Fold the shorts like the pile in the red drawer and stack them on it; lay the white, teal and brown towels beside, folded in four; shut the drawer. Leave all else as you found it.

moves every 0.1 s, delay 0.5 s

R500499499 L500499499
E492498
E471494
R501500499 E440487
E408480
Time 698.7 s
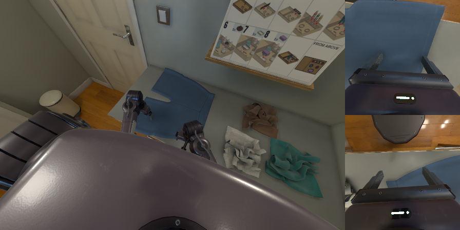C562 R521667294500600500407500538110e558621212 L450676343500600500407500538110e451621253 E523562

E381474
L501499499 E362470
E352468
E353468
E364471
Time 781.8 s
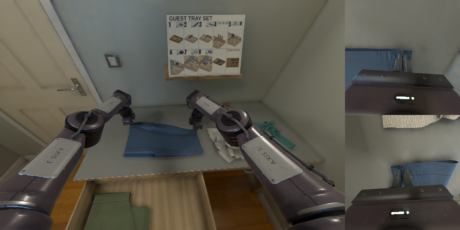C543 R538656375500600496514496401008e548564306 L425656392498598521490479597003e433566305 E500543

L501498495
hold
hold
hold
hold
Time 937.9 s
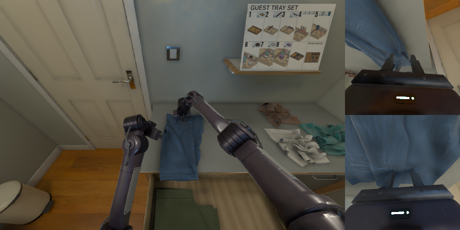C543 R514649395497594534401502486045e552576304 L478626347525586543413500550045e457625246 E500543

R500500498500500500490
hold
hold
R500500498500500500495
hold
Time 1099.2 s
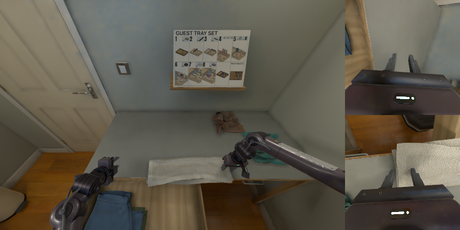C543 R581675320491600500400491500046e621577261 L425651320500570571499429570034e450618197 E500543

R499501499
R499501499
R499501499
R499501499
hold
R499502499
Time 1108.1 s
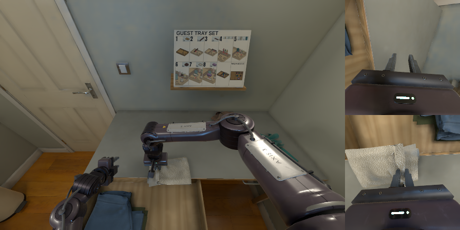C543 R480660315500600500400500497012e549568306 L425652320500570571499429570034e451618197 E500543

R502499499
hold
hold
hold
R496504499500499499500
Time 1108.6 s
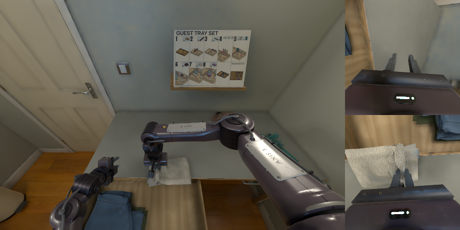C543 R480660315500600500400500497012e549568306 L425652320500570571499429570034e451618197 E500543

R492509498
R491510497
R491510497
R491510498
R492509498
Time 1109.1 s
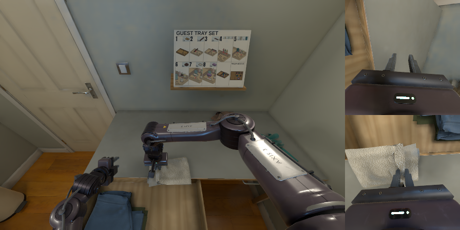C543 R480660315500600500400500497012e549568306 L425652320500570571499429570034e451618197 E500543

R495508498
R497507499500500501500
R498506499
R498506498
R498506499500500501500
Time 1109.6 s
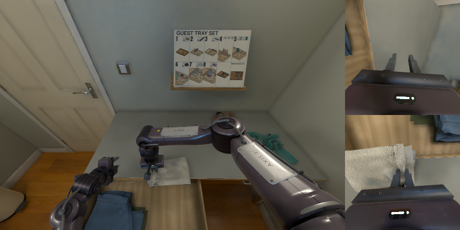C543 R475666314501600500400501496012e542571304 L425652320500570571499429570034e451618197 E500543

R499506499
R500504498
hold
hold
R501500499500500501528
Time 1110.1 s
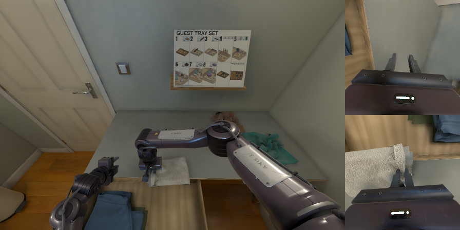C543 R473670314500600500400500497012e540573303 L425652320500570571499429570034e451618197 E500543

hold
R501500499500500500500
hold
hold
hold
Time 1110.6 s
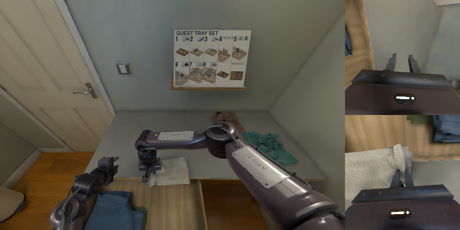C543 R472672314499600500400499496012e539574303 L425652320500570571499429570034e451618197 E500543

hold
hold
hold
hold
hold
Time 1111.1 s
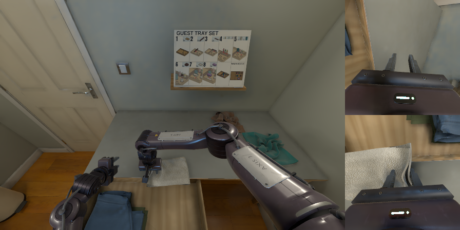C543 R472672314499600500400499496040e540574303 L425652320500570571499429570034e451618197 E500543

hold
R496497500500500502500
R491495500500500503500
R490494500500500504500
R490493499500500504500
R493488500500500503500e503501500
R496482500500500502500e505499501
R499480500500500502500
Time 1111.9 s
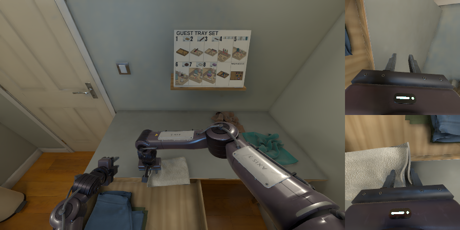C543 R471671314497600500400497497040e540574303 L425652320500570571499429570034e451618197 E500543

R499480501
R499481501500500501500
R498482500500500502500
R499488499
hold
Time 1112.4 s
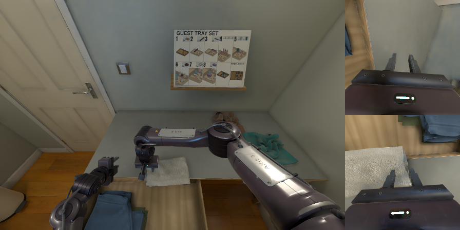C543 R466665314492600499400492497040e541574303 L425652320500570571499429570034e451618197 E500543

hold
R501500499
hold
hold
B496501500
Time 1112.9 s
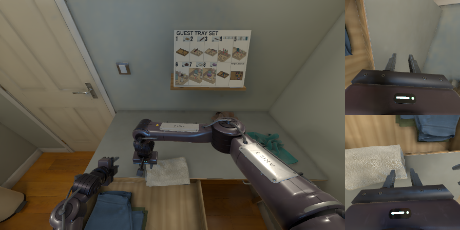C543 R465656315489599500401489497040e543571304 L425652320500570571499429570034e451618197 E500543

B484503500
B469506500
B456508500
B450510500
B450510500
B456508500
B468506500
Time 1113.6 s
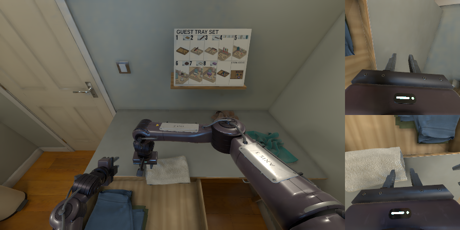C543 R465657314489599499401489497040e543570303 L425652319500571571499429571034e451617196 E500543

B484503500
hold
hold
hold
hold
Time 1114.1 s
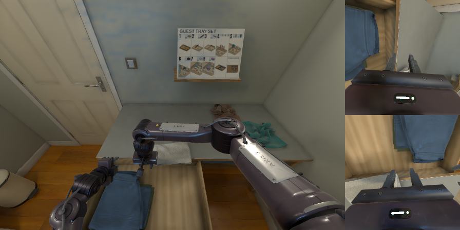C543 R465656316489599500401489496040e544571309 L425651321500570571499429570034e452618201 E500543

hold
hold
hold
hold
hold
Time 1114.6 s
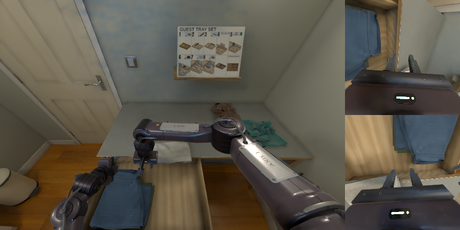C543 R465657315489599499401489497040e543571303 L425652320500571571499429571034e451618196 E500543

hold
hold
R499500497500499501500
R497501496500497502500
R494502495500495504500
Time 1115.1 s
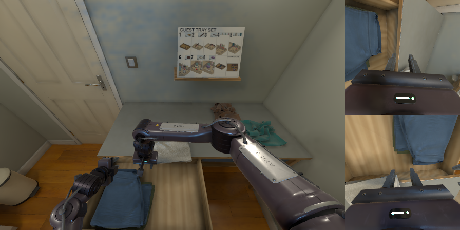C543 R465657315489599500401489496040e543571304 L425652320500570571499429570034e451618197 E500543

R491503494500494505500
R489503492499492507500e504510498
R487503491500490508500e506513497
R485503490501489510500e507513497
R482503489501488511500e507514496
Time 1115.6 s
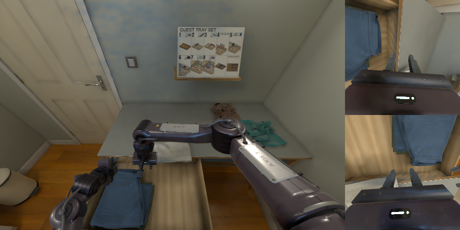C543 R464657314487599499401487493040e543571304 L425652320500570571499429570034e451618197 E500543

R480503488502487512500e508516495
R479501488503487514500e509517494
R478499489504487515500e511518493
R478498489506486516500e511519492
R478496490508487517500e512521490
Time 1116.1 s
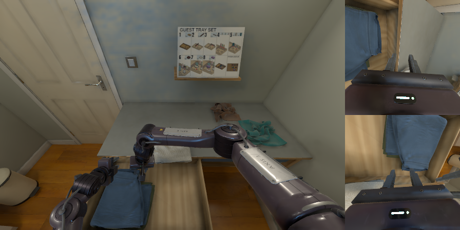C543 R456659310473596495407472476040e546576303 L425652320500570571499429570034e451618197 E500543

R479493493510488517500e513521489
R481492495512488517500e513522487
R483490497514490517500e514522485
R486489500516492516500e515522484
R489488503519493516500e515522483
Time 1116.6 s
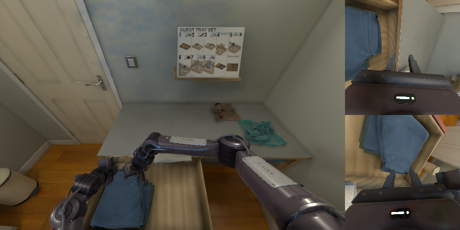C543 R443660304449586492428452450040e551586300 L425652320500570571499429570034e451618197 E500543

R493488506520495514500e515522481
R497487510521497512500e515521479
R502489513523499510500e515520477
R508490516524502508500e516518476
R514491517524503505500e516517475
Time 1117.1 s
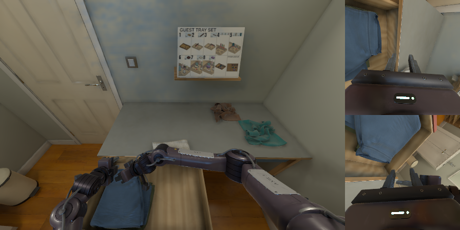C543 R433655303425567500456450425040e559598292 L425652320500570571499429570034e451617197 E500543

R519493518524505502500e516516474
R524496519524506499500e515515473
R529498519524507496500e515513472
R533500518523509493500e515511472
R537503516521509491500e514509473
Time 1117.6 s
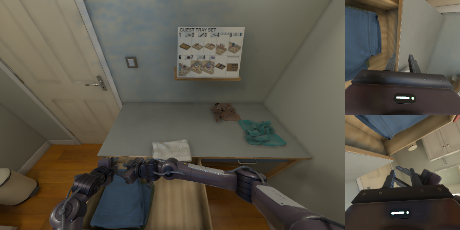C543 R434649310414546522465479409040e567609281 L425652320500570571499429570034e451618197 E500543

R541505515520509488500e514508473
R544507513518510486500e513506473
R545507510516510484500e512504474
R546508507514509482500e512503475
R547509504512508481500e511502476
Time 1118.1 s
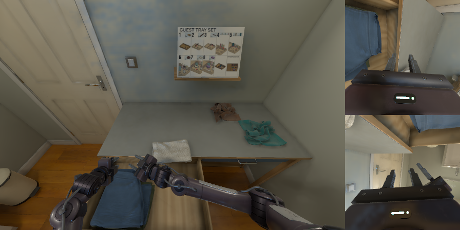C543 R449648321422536551454522414040e576617266 L425652320500570571499429570034e451618197 E500543

R547510502511508481500e511501477
R546509500509507481500e510499478
R544509497507506481500e509499479
R542508495505506482500e508498482
R539508494504505483500e507498484
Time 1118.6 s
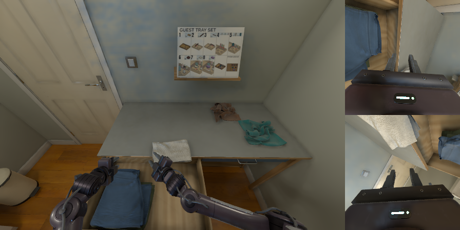C543 R474652328444536574454561435040e584619251 L425652320500570571499429570034e451618197 E500543

R536507494503504483500e506497485
R533505493502504485500e505498487
R530505492501504487500e505498488
R525504492501503488500e504498490
R521503493500502490500e503498492
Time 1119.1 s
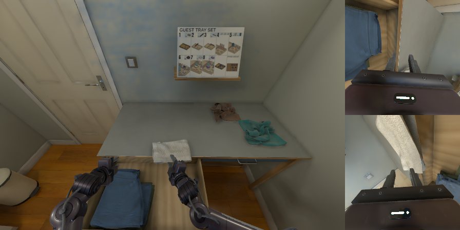C543 R499657327467541585473582450040e590619239 L425652321500570571499429570034e450618198 E500543

R517503494500502492500e503498493
R513502495500501494500e501499495
R508501497500501496500
R504500498500501498500
hold
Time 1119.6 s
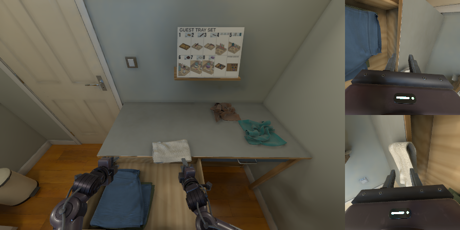C543 R515660323484545588493588453040e594617232 L425651321500570571499429570034e450618198 E500543

R500499499500500500500
hold
hold
R500502500501500500503 L520504499504501500505
R500504500502500500507 L539509499508501499510e508483475
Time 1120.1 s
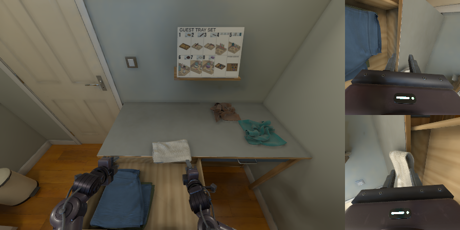C543 R521661322490547588500588453040e595616230 L425651321500570571499429570034e450618198 E500543

R500505499502500500500 L544510498510501499500e506482475
R500505499503500500510 L544510498510501500515e501486481
R500505500 L544511499510501499500e504490487
R500506501502500500500 L543511499510502499500e505493492
R500505501502500500500 L537511501508501499500e505497497
R500505500502500500500 L529512501506501499503e499501501
R499505499502500500500 L526512502506501499500e499503504
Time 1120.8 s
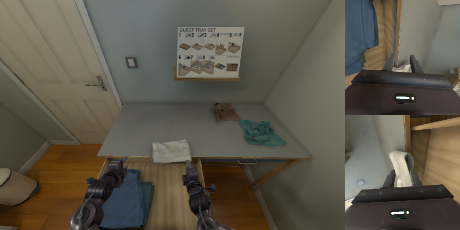C543 R521663322490545589500589455047e594617230 L438655321502563578500422563044e453613190 E500543

R499505499502500500504 L525512502506501500500e502504505
R500505500502500500500 L525511502506501500500e496506506
R500505500502500500505 L526511501505501499500e494507508
R499504500 L526512501505501499500e501506508
R500504500501500500500 L523511502505501499503e501506509
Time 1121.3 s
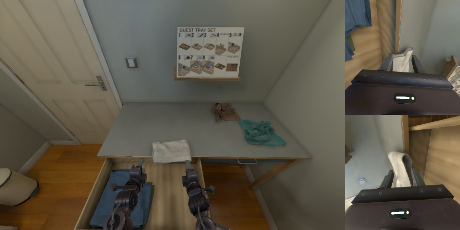C543 R521666323490541591500591459050e593617230 L459662321504550587500413550052e454610187 E500543

R500502500 L514506500504501500500e498504506
L504501499
hold
L499500499
R500500499
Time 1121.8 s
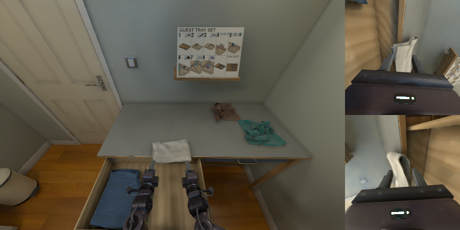C543 R521670323490538592500592462055e591618230 L474668323506540591500408540052e454613190 E500543

hold
hold
hold
R499503503501500499504 L499506503500500499503
R499506507501500499508 L499512506499500499507
R498507509500501500500 L499514507
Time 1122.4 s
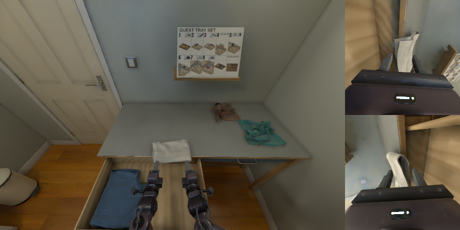C543 R521670323490538592499593462055e591619230 L478670323507537593500407537055e453614192 E500543

R499507509500501500511 L500515507500500500511
R499507508 L500514507
R498507508500500499500 L500513506
R499504510 L500507509
R500499512 L499500513
R500498512 L499498514
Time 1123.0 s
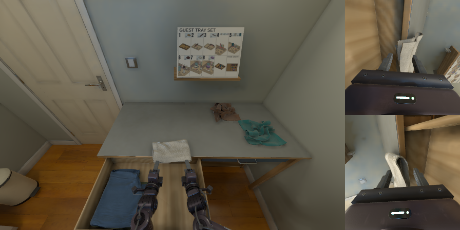C543 R520673326491537592500593463063e589620231 L477675325507538592500407538055e454616195 E500543

R500499512 L500498514
R499499512 L501498514
R499498512500500500496 L500496514500500500495
R500497508 L500493510
R500495505500500500492 L500490505500500500491
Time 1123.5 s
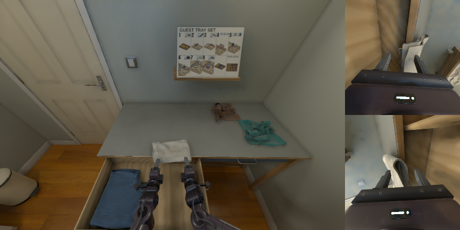C543 R520676332491537592501593463066e586621234 L477680331507537592500407537066e454619202 E500543

R500495504 L500487503
R500495503 L499488503
L499493502
hold
hold
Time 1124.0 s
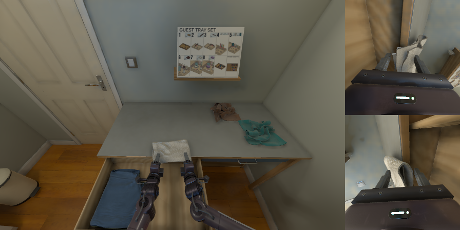C543 R520675338491537592500593463066e585621237 L478678338507538592500407538066e455622207 E500543

hold
hold
hold
hold
R499500499
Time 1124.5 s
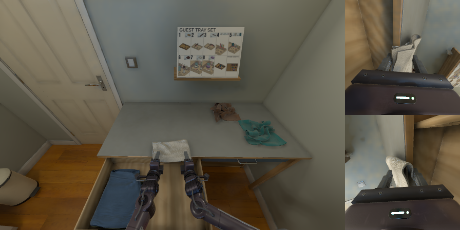C543 R520673340491537592500593463058e585621238 L477674340507538592500407538058e454622207 E500543

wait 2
L500499499
hold
R499499500500500500460 L500499499500500500460
R499499500500500500460 L500499499500500500460
R500499499501500500460 L500500499500500500460
hold
L499499500500500499490
R500500499500500500490 L499499500500500499490
R500500500500500500490 L499499499500500500490
